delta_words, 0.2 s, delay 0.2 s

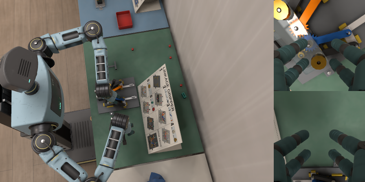R -89 1261 260, 1 100 -2, -99 0 -17, 30, tips 18 -23 131, 19 23 131, -19 23 131, -19 -23 131. L -166 1304 471, 8 98 17, 91 0 -42, 35, tips 19 26 131, 19 -25 131, -19 -26 131, -19 25 131. Base. Camera 1371, -1 93 37, 100 2 0

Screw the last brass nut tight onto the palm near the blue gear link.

R close 1t500500500i500500501m500500500r500500500 L left 16 near 2 ccw 63 close 1m500501499r500500500 B500500500
